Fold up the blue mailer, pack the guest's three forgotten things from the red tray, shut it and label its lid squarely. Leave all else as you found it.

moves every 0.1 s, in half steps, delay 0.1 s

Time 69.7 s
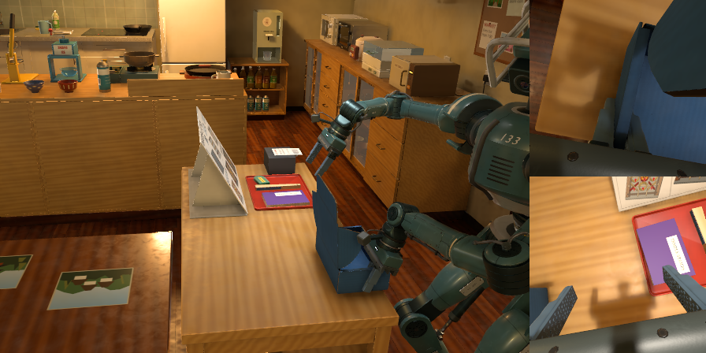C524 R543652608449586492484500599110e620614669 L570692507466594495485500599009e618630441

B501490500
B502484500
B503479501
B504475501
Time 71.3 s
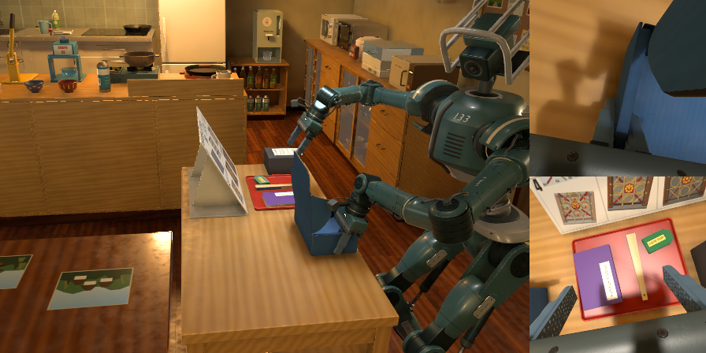C524 R529652653449586491484500599110e606614713 L557692552466594494484500599009e606630484

B502484500
B501489500
B501494500
hold
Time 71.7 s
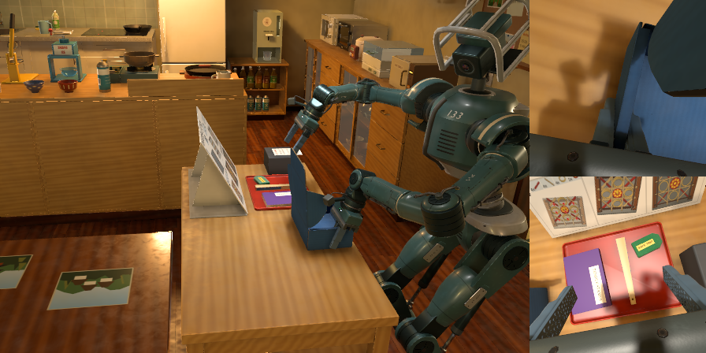C524 R527652659449586491483500599110e604614720 L555692558466594494483500599009e604629492

hold
hold
hold
hold
R495526467501498492500 L498504486
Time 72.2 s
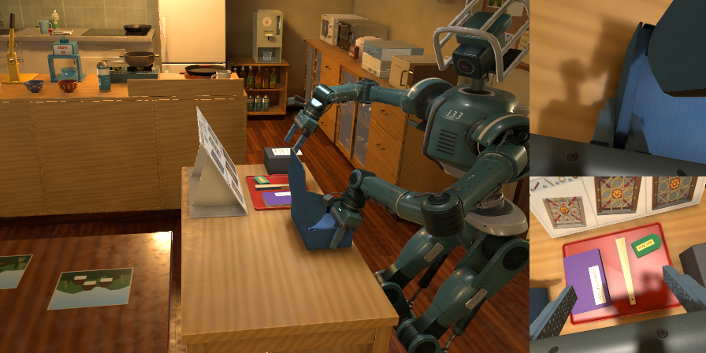C524 R527652659449586491483500599110e603614720 L555692558466594494484500599009e604629492

R490554434503496484500 L495506472500502500500
R488564418504494480500 L493508466
R489562421504496480500 L494506469
R488562423504496482500 L497502481
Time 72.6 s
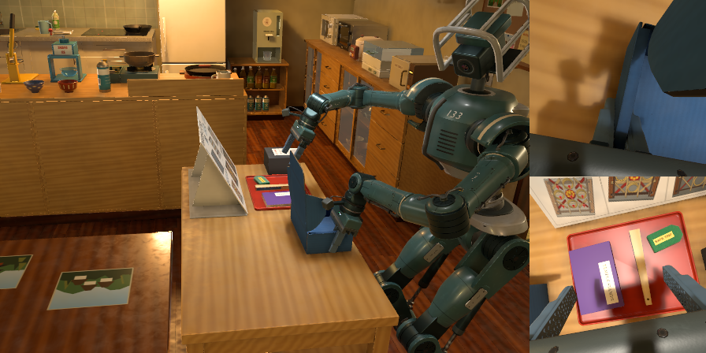C524 R525661647458591492481500598110e593619712 L554693553467594495484500599009e607629489

R489558427503494484500
R494536454502496490500
hold
R502498501500500500500
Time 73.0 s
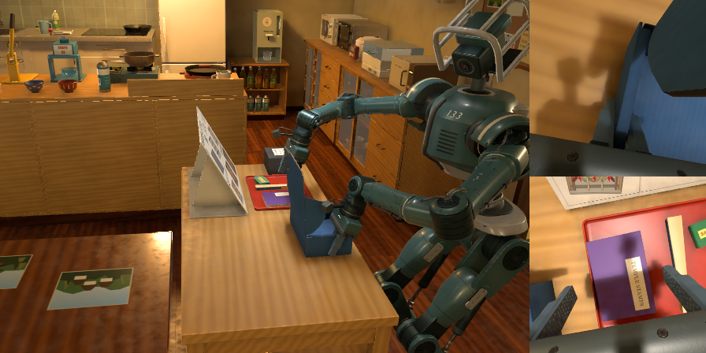C524 R523673633470595493478500597110e582624699 L553693550467594495484500599009e608629488

hold
R499504502 L498500499500500500515
R505526504500502500500
R512550507 L502494501500500504500
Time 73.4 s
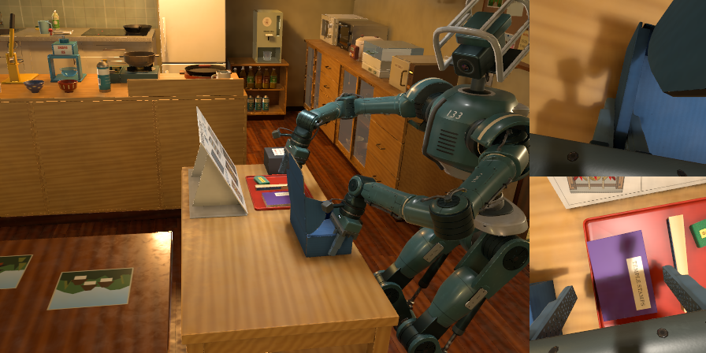C524 R523673633470595493478500597110e582625699 L553693550467594494484500599010e608629488

R516562509500502500500 L508466501495500526500
R515558506 L516434503490500548500
R509534504 L520414504489500559500
L520416504490500557500
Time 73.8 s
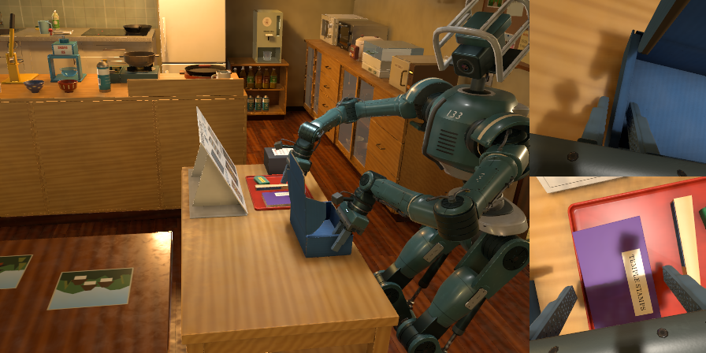C524 R526685634470595493479500598110e585629700 L555686551449586491484501599024e610628485

R500500500 L512448503495500537500e504496495
L504482502
L498498499
hold
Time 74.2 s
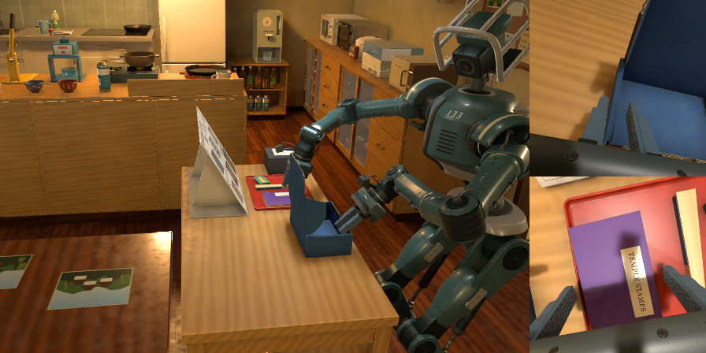C524 R526686635470595493479500598110e585630700 L558674551428568489484500599024e612627483

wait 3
L498502499
hold
R498500499
hold
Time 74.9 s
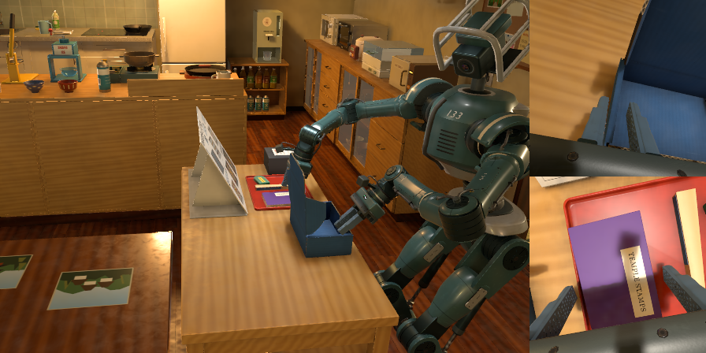C524 R526686635470595493479500598110e585630700 L557674551428568489484500599024e612627483

hold
R500508500500502500500 L499502517
R500516500 L494504533
R502522501 L495510526
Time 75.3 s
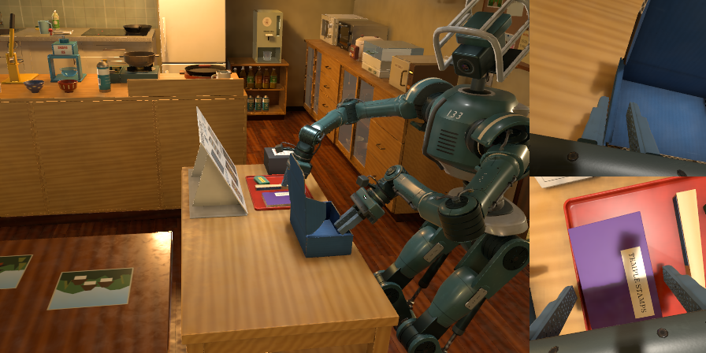C524 R526686635470595494480500598110e585630700 L557674553428568489485500599024e611628485

R500522500 L498516510
R500512500 L500520500
R500504500 L500520500
L500524500
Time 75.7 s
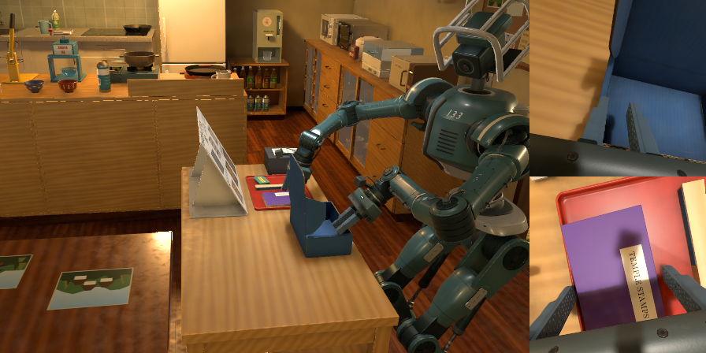C524 R526690635470595494480500598110e585631700 L556677556427568489484500599024e608630488

L501528498
hold
hold
L501526498
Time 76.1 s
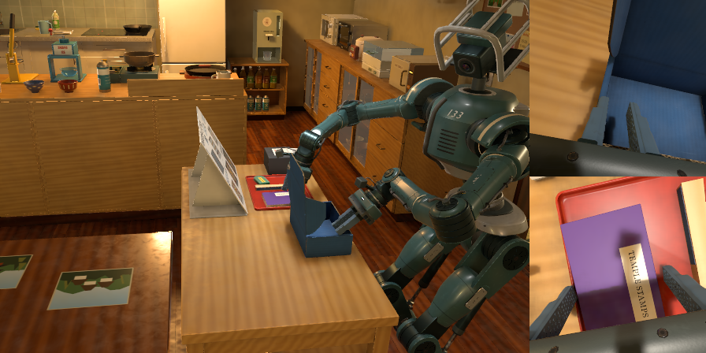C524 R526690635469595494480500598110e585631700 L556677556426566488484500599024e608631488

hold
hold
hold
R496502498
hold
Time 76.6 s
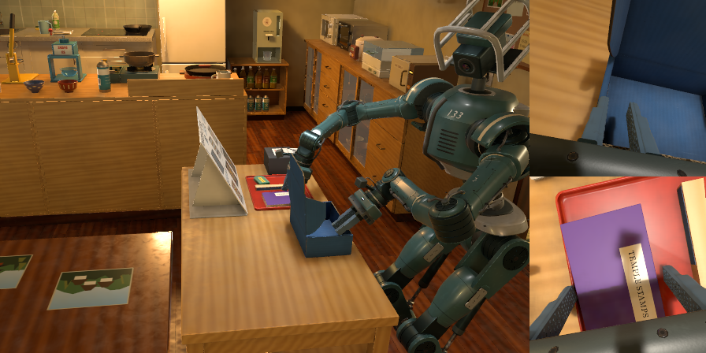C524 R526690635470595494480500598110e585631700 L556677556426566488484501599024e608631488

R496502498
hold
hold
R498498499
hold
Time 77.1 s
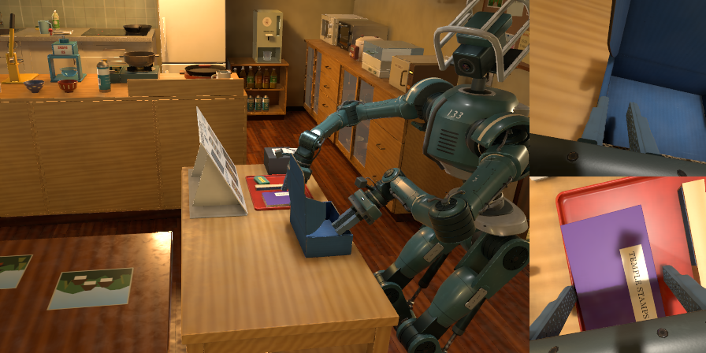C524 R526690635470595494480500598110e585632700 L556677556426566488484501599024e608631488

R496498505
R495500511e503492508
R495502515e504490511
R495504515
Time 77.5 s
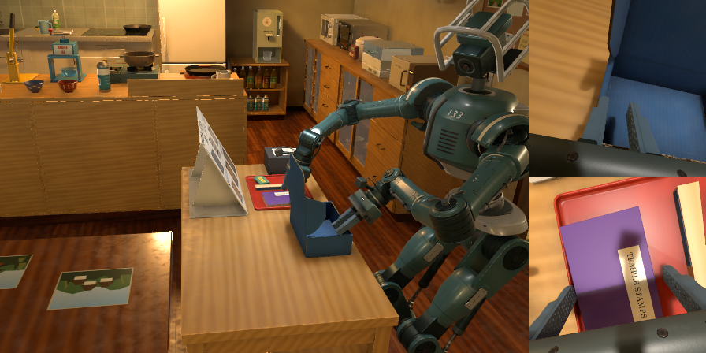C524 R526690636470595494480500598110e586631700 L556677556426566488484501599024e608631488

R496508509
R497514503
R498512499
hold
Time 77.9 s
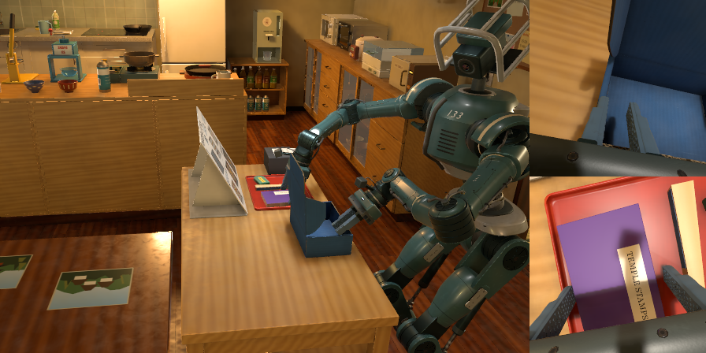C524 R525692638470595494480500598110e586630701 L556677556426566488484501599024e608631488

hold
R498500499500500500495
R498498499
hold
R498500499500500500495
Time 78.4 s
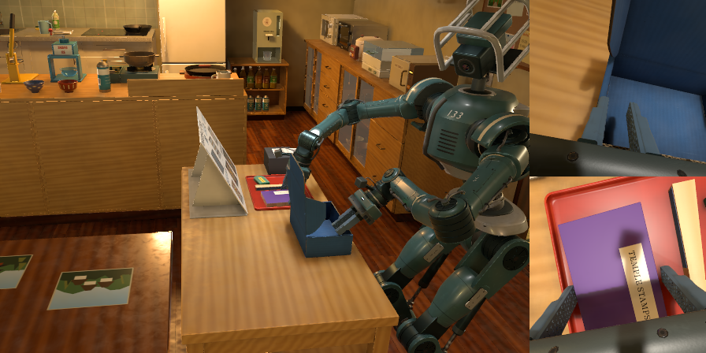C524 R526691638469595494480500598105e586630701 L556677556426566488484501599024e608631488

hold
R498502499501500498495
hold
R496502498500500500495
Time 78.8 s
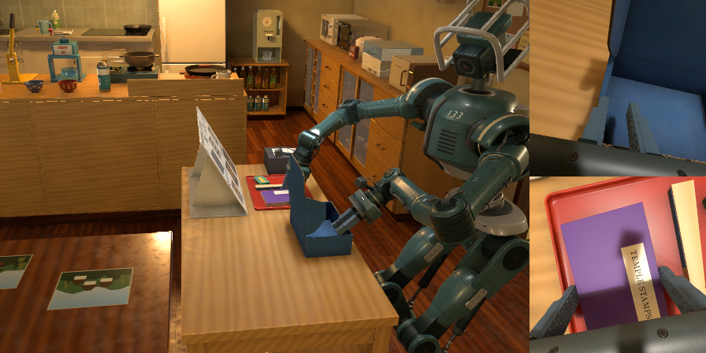C524 R526691638470595494480500598100e586630701 L556677556426566488484501599024e608631488

R496502498500500500504
hold
hold
R498478499 L502506496e501492498
R502450501 L502488495e501482494
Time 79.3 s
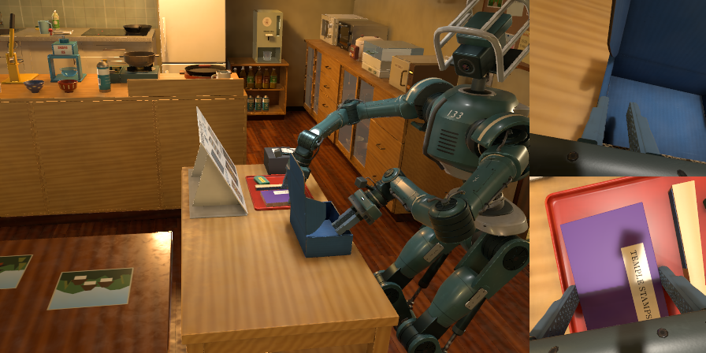C524 R525691638470595494480500598100e586630701 L556677556426566488484501599024e608631488

R518416499500496500500 L504482486
R537400495500488500500 L505486478
R551420483500468500500 L505498478
R562456468500448500500 L503510484
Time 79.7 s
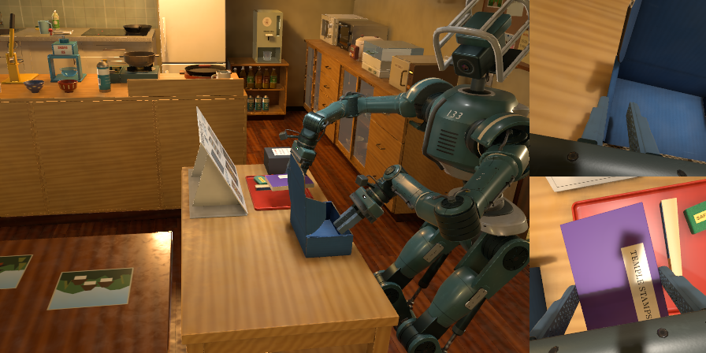C524 R531673637470595492473500596100e587624705 L557675553428568489485500599024e610628485

R570486456500434500500 L501522492
R573500449500426500500 L503530497e501506503
R572506442501422498500 L504532500e488488508
R566506435501420498500 L502530501e475466511
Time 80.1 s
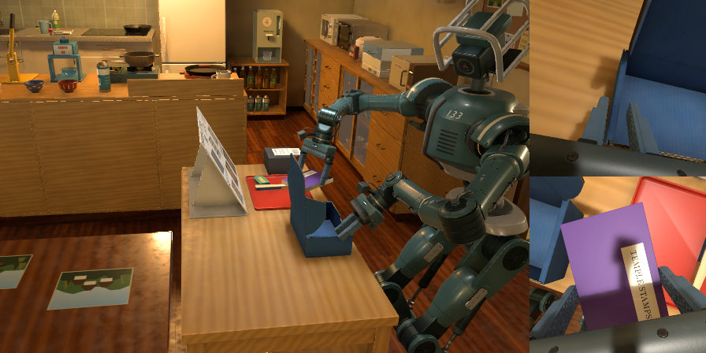C524 R546670627478595478429499571100e589623708 L558679551428568489484500599024e612629484

R549508414498420499500 L502518501e481472509
R527508394498422499500 L500506500500498500500
R508508379500426500500
R492508370499434502500e436506382
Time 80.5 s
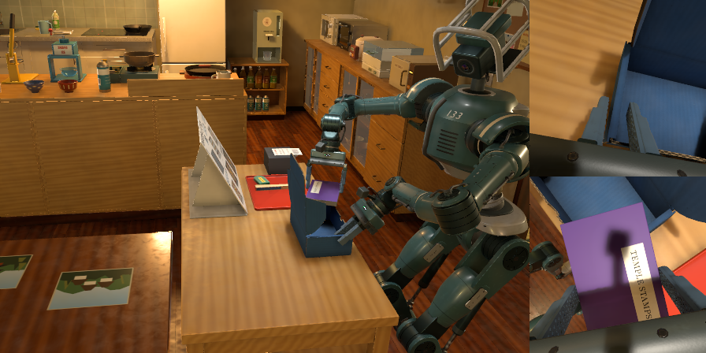C524 R555672607495595470402500518100e582625698 L558683551428568488484500599024e608624485

R475504369498450504500
R464502379498466504500
R474500425498484504500
R491500476499496502500
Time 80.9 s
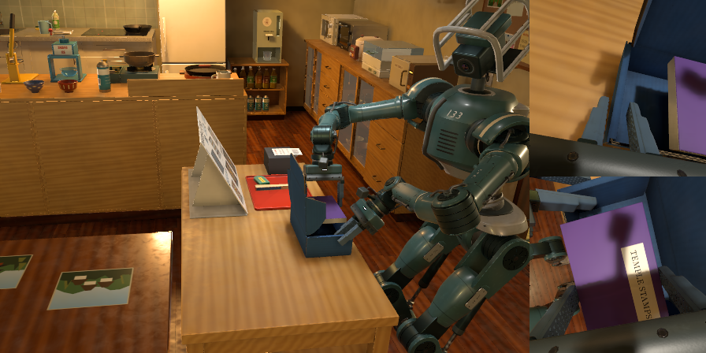C524 R549673580504595469401499484100e570626671 L558683551428568488484500599024e608624486

R497498501
hold
hold
hold
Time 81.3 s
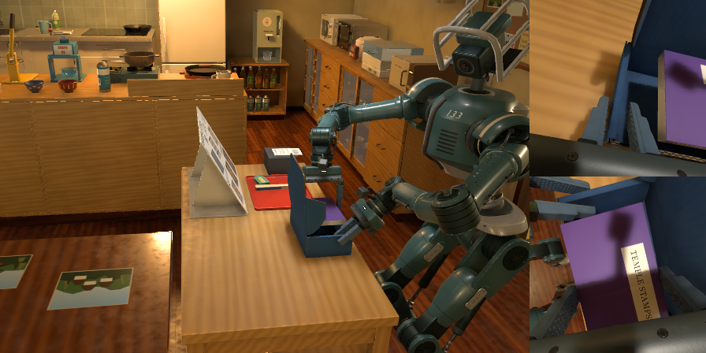C524 R549673579504595469401498484100e569626668 L558683551428568488484500599024e608624486

hold
R501500503
hold
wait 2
R492512488 L499500497500502500484
